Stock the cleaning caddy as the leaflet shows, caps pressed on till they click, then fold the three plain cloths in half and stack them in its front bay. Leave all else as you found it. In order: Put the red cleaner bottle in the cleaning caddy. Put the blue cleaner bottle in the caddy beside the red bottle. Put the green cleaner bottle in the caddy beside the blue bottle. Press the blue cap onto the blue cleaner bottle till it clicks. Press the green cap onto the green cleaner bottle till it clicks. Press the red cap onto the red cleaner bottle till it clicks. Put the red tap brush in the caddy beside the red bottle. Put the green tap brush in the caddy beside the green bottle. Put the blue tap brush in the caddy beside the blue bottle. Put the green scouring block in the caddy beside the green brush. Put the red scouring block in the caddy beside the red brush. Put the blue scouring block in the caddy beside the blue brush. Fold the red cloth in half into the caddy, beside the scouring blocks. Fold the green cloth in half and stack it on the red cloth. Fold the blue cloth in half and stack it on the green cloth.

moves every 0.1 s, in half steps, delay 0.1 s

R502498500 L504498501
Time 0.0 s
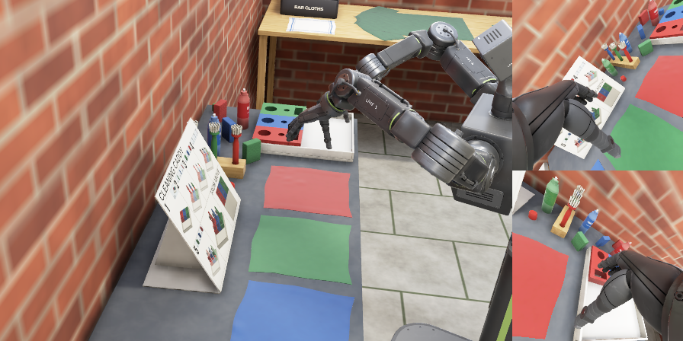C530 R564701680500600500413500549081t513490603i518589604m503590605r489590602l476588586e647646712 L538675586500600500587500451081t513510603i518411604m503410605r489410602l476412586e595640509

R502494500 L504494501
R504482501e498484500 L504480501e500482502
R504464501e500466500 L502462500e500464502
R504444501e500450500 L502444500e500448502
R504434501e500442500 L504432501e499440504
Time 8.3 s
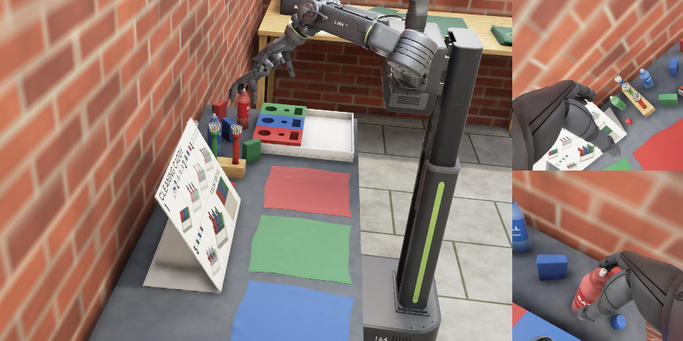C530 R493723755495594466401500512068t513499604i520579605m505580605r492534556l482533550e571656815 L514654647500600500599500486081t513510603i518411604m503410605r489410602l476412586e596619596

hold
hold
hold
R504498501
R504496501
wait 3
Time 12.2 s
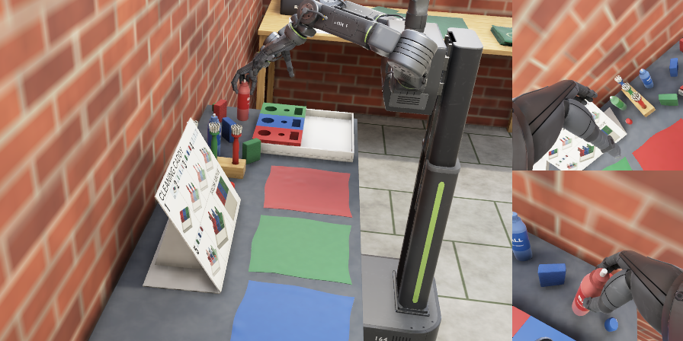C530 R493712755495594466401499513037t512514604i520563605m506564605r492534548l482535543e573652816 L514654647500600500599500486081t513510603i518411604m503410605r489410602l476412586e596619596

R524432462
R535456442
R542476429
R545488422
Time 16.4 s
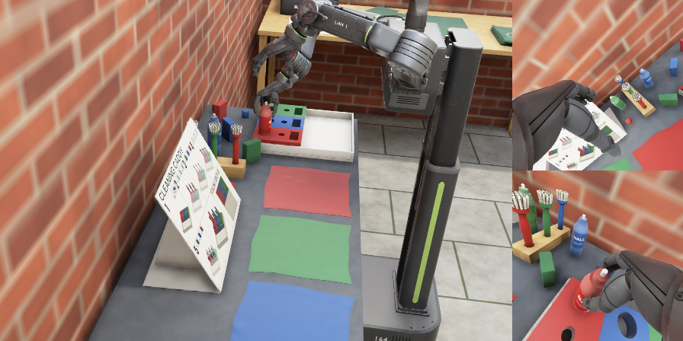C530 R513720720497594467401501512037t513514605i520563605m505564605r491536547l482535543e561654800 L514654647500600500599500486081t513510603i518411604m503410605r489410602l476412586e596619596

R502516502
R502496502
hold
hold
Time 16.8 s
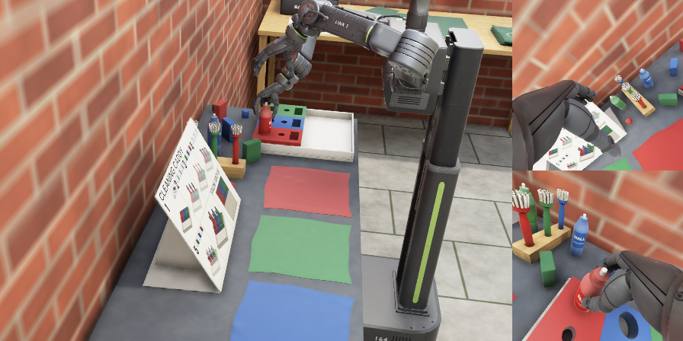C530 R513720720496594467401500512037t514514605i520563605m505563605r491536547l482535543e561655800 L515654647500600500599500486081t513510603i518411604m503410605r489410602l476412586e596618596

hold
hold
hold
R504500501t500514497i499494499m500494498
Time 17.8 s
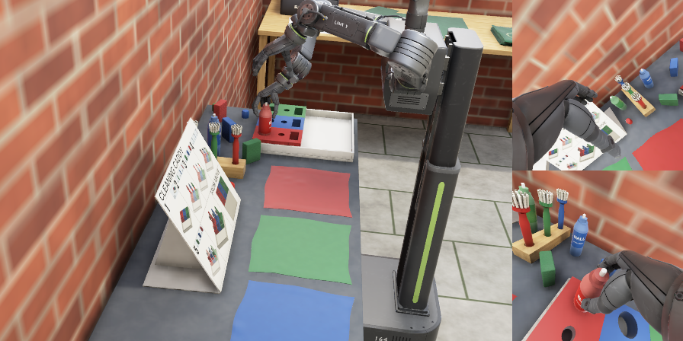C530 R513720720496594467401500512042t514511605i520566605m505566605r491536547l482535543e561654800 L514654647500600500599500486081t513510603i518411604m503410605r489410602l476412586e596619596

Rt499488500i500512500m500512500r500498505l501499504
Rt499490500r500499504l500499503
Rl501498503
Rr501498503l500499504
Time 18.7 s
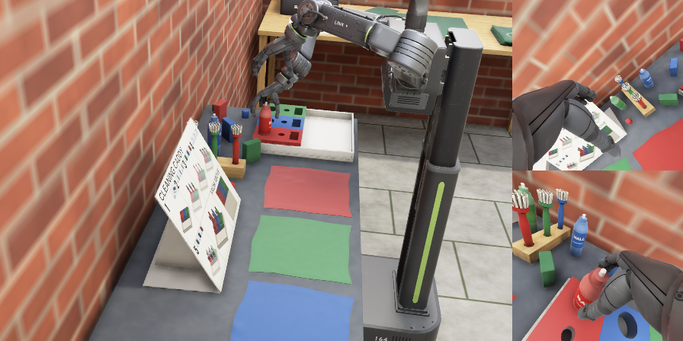C530 R512720720497594467401500512065t512500605i520578605m505578605r492534555l482533550e561654800 L514654647500600500599500486081t513510603i518411604m503410605r489410602l476412586e596619596

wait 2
R503482503
R503462503
R504434501
R502414500
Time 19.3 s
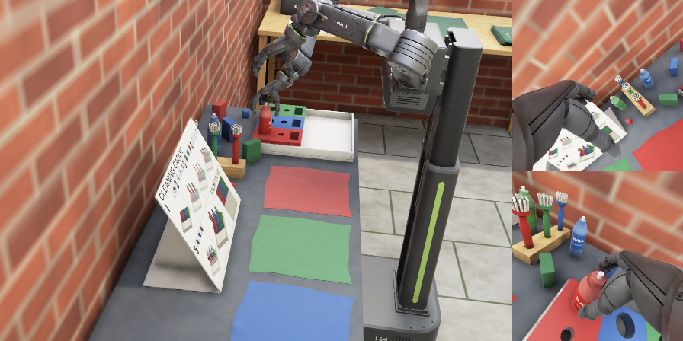C530 R513717720496594467401500512065t512500605i520578605m505578605r492534555l482533550e561653801 L514654647500600500599500486081t513510603i518411604m503410605r489410602l476412586e596619596

R498402500
R491402496
R470420486500496500500
R447444472500494500500
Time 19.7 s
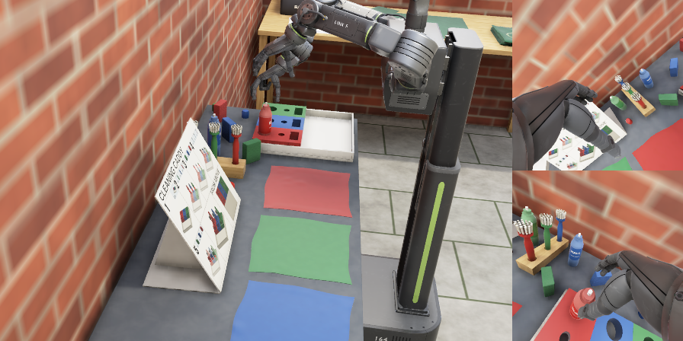C530 R512703720496594467401500512065t512500605i520578605m505578605r492534555l482533550e563645801 L515654647500600500599500486081t513510603i518411604m503410605r489410602l476412586e596619596

R426472464500492500500
R415490457500490502500
R409504456500490502500
R409508456500490502500
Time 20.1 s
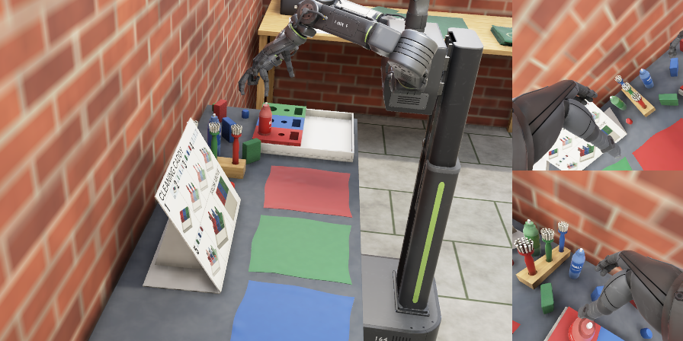C530 R500698714498594467400501507065t512500605i520578605m505578605r492534555l482533550e560643795 L514654647500600500599500486081t513510603i518411604m503410605r489410602l476412586e596618596

R409512456498490502500
R409510456497490503500
R409512456497490503500
R409514456499490504500
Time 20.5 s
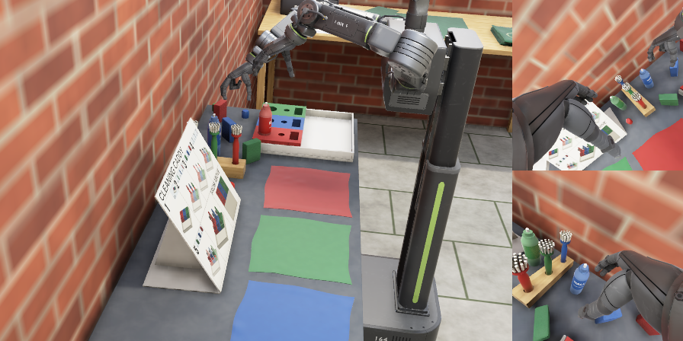C530 R486700707501594467400501501065t512500605i520578605m505578605r492534555l482533550e555647783 L514654647500600500599500486081t513510603i518411604m503410605r489410602l476412586e596618596

R415526459499490504500
R424540463499492504500
R446564476e495576419
R470582487e499586445
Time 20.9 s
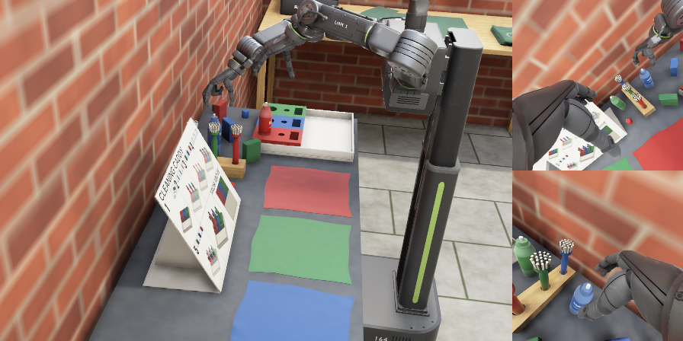C530 R472704700502594466400501496065t512500605i520578605m505578605r492534555l482533550e552654768 L514654647500600500599500486081t513510603i518411604m503410605r489410602l476412586e596618596

R488592498500500502500
R500592502
R502576502
R503556503
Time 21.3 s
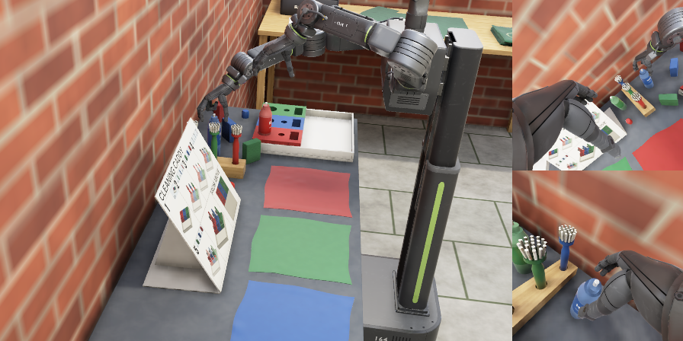C530 R469717699502594466400500495065t512500605i520578605m505578605r492534555l482533550e552666761 L514654647500600500599500486081t513510603i518411604m503410605r489410602l476412586e596618596

R503532503
hold
hold
hold
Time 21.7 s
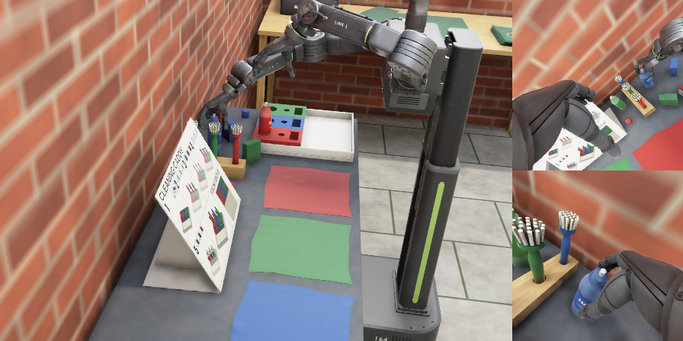C530 R469723699501594466400500495065t512500605i520578605m505578605r492534555l482533550e552670760 L514654647500600500599500486081t513510603i518411604m503410605r489410602l476412586e596619596

hold
Rt500504500i500495500m500495500
R504498501
Rt500504500i500495500
Rt500504500i500495500m500495500
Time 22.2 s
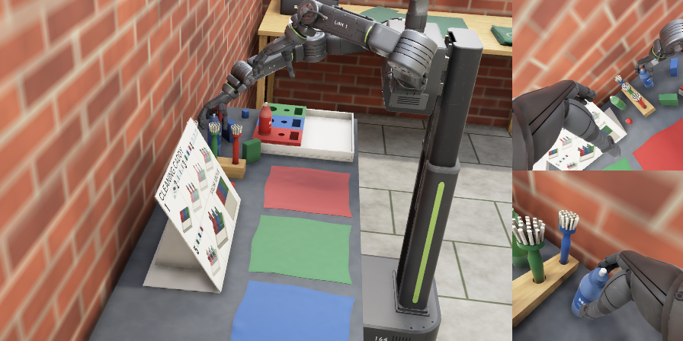C530 R469723699501594466400500495058t513503605i520574605m505574605r492534555l482533550e552670760 L514654647500600500599500486081t513510603i518411604m503410605r489410602l476412586e596619596

Rt500504500i500495500m500495500
Rt500504500i500495500m500495500
Rt500504500i500495500m500495500
Rt500504500i500495500m500495500
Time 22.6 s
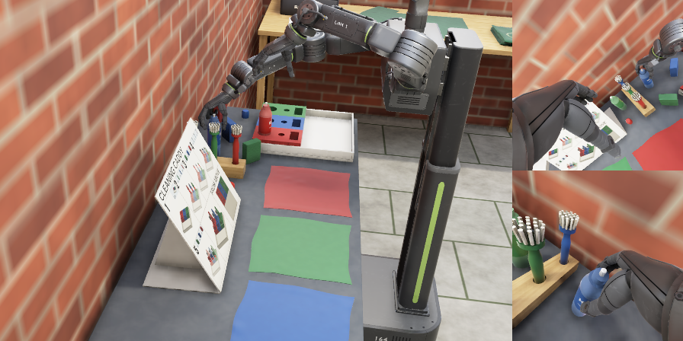C530 R469723699501594466400500495049t513507605i520568605m505569606r492534555l482533550e552670760 L514654647500600500599500486081t513510603i518411604m503410605r489410602l476412586e596618596

Rt500504500i500495500m500495500
Rt500504500i500495500m500495500
Rt500504500i500498500m500495500
Rt500499500i500501500m500497500
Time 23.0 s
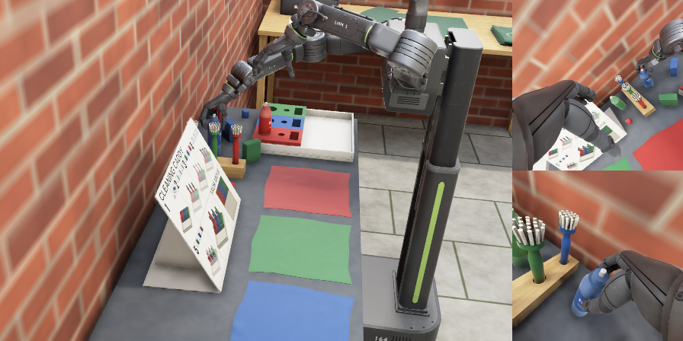C530 R469723699501594466400500495040t513511605i520564605m505563606r492534555l482533550e552670760 L514654647500600500599500486081t513510603i518411604m503410605r489410602l476412586e596618596

Rt500508499i499496499m500496498
Rt501517497i499492498m500493497r500500497l501501498
Rt501514498i499494499m500495498
Rt501515498i499493499m500494498
Rt501515498m500493498r500500498l500500498
Rr500500498
Rr500500498l500500498
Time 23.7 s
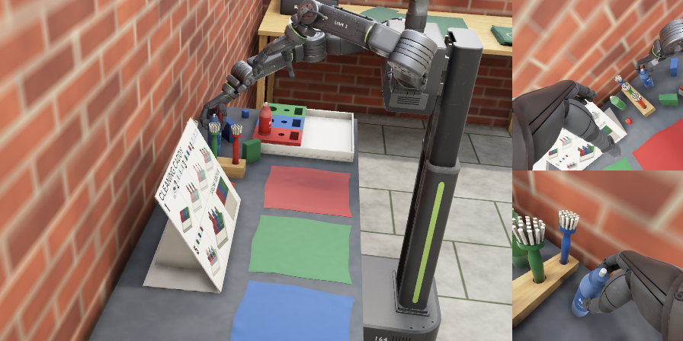C530 R469723699501594466400500495038t513512604i520563605m505563605r492534552l482534547e552670760 L514654647500600500599500486081t513510603i518411604m503410605r489410602l476412586e596619596

Rr500500498l500501498
hold
Rr500500498l500501498
hold
hold
Rr500501499l500501499
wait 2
R505478503
R505458503r500501499
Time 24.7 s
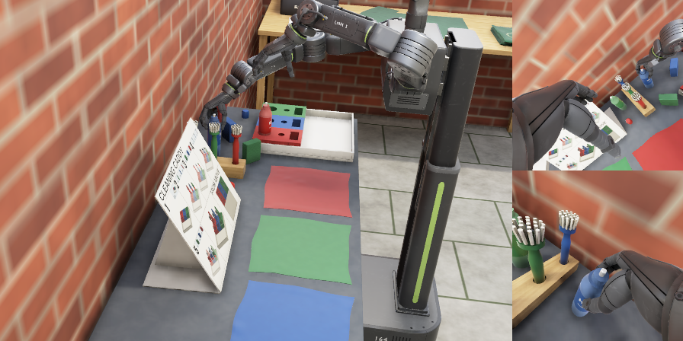C530 R469723699501594466400500495038t513512605i520563605m505563605r492535548l482536543e552670760 L514654647500600500599500486081t513510603i518411604m503410605r489410602l476412586e596619596

R505430503
R505408503
R505394505t501517497i500491499m500492498
R509392508t501520496i500490498m500491497
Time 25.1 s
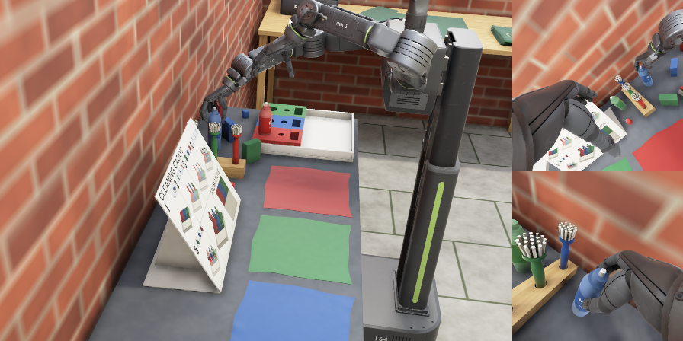C530 R470715699501594466400500496038t512512605i520563605m505563605r492536547l482536543e552665762 L514654647500600500599500486081t513510603i518411604m503410605r489410602l476412586e596619596

R519404527t502522495i499489498m500490497
R531422547
R544448571
R552472585
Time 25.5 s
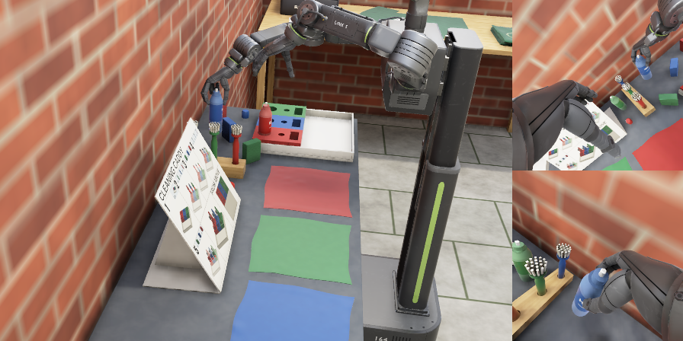C530 R471700701501594466400499496037t512513604i520563605m505562605r492536547l482536543e552657768 L514654647500600500599500486081t513510603i518411604m503410605r489410602l476412586e596619596

R558490594
R559496596
R559500596
R559500596
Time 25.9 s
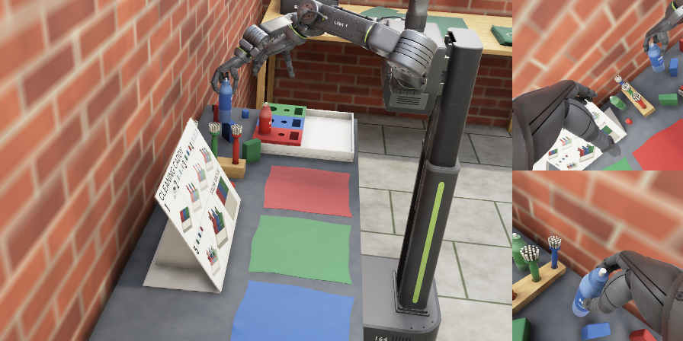C530 R479697715500594466400499496037t512513604i520563605m505562605r492536547l482536543e555654786 L514654647500600500599500486081t513510603i518411604m503410605r489410602l476412586e596619596

R559502596
R561502597
R566502592
R574504585500502498500
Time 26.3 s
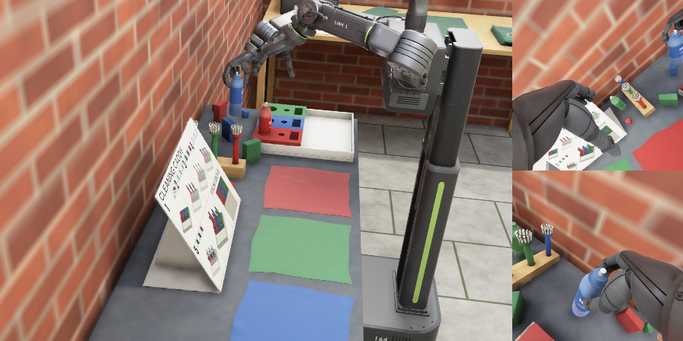C530 R487697729501594466400499496037t512513604i520563605m505562605r492536547l482536543e562654802 L514654647500600500599500486081t513510603i518411604m503410605r489410602l476412586e596619596

R585506571500508498500
R594508557500516498500
R601510542500520500500
R603514534500522500500
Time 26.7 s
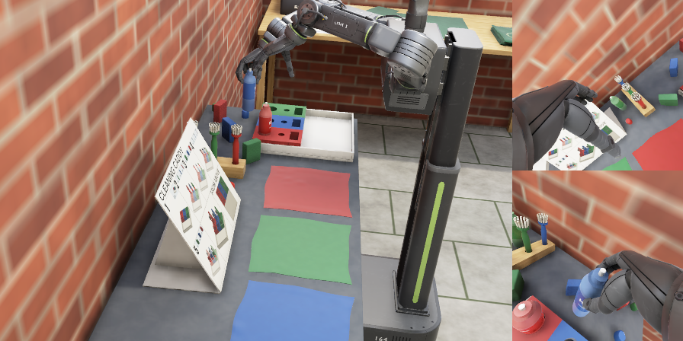C530 R499698741500594466400499499037t512513604i520563605m505562605r492536547l482536543e572654815 L514654647500600500599500486081t513510603i518411604m503410605r489410602l476412586e596619596

R591528523500520498500
R572542517500514498500
R547548510
R525546505500504498500
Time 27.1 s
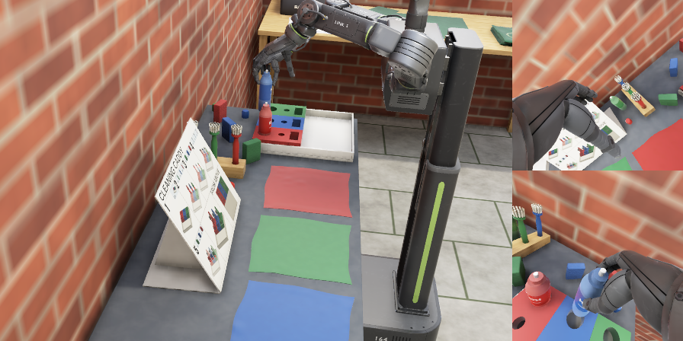C530 R513701746495594466401499510037t512513604i520563605m505562605r492536547l482536543e579656823 L515654647500600500599500486081t513510603i518411604m503410605r489410602l476412586e596619596

R512530502
hold
Rt504521495
hold
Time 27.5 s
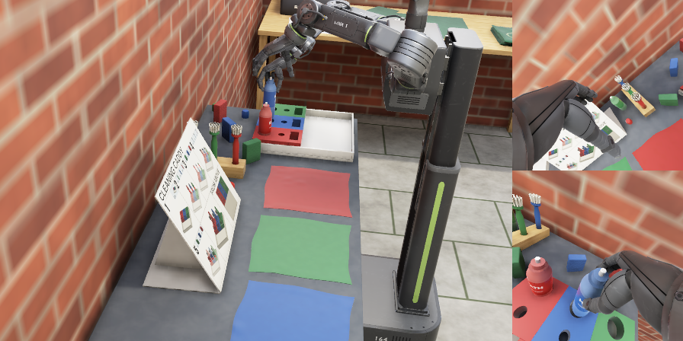C530 R516707747496594467401500512037t512513604i520563605m505562605r492536547l482536543e580659824 L514654647500600500599500486081t513510603i518411604m503410605r489410602l476412586e596619596

hold
hold
hold
Rt501521496
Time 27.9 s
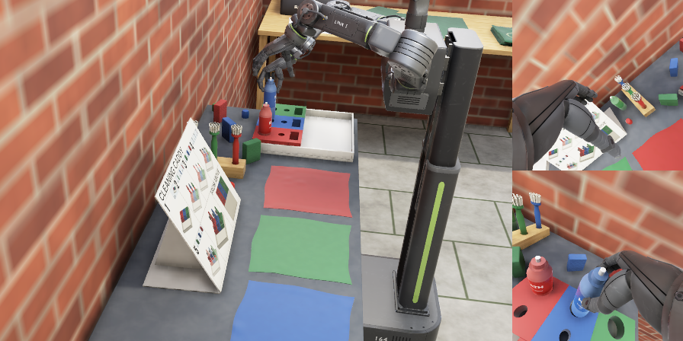C530 R516708747496594467401500512037t514513604i520563605m505562605r492536547l482536543e580659824 L514654647500600500599500486081t513510603i518411604m503410605r489410602l476412586e596619596

R500500500
hold
hold
hold
hold
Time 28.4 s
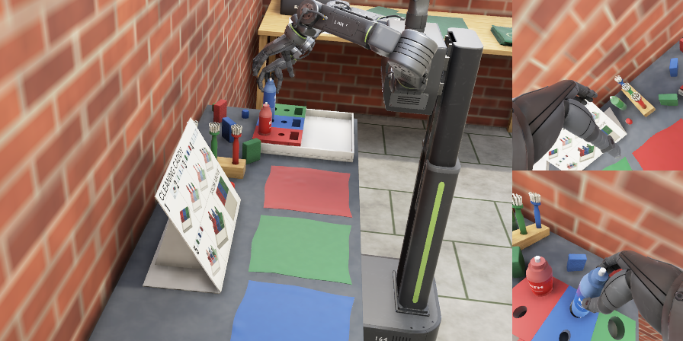C530 R516708747496594467401500512037t513513604i520563605m505562605r492536547l482536543e580659824 L514654647500600500599500486081t513510603i518411604m503410605r489410602l476412586e596619596

R502500500498500502500
R502504500
R502508500496500501500
R502512500496500501500
R502512500t500522496
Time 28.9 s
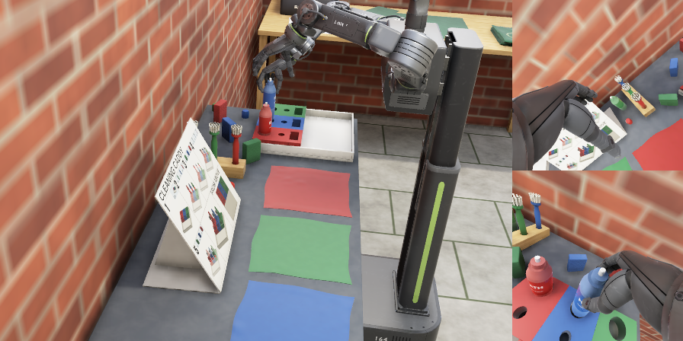C530 R516709746495594466401500512037t513513604i520563605m505562605r492536547l482536543e580660824 L514654647500600500599500486081t513510603i518411604m503410605r489410602l476412586e596619596

R502514502
R502512500
R502512500e497498497
R502512500e497498497
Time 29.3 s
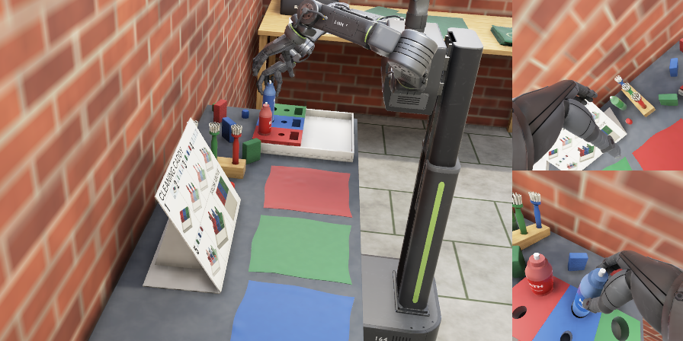C530 R515711746495593465401499512037t512513605i520563605m505562605r492536547l482536543e581661824 L514654647500600500599500486081t513510603i518411604m503410605r489410602l476412586e596619596

R502512500e497500497
R502512500
R502512500
R502512500t503522495m499490498
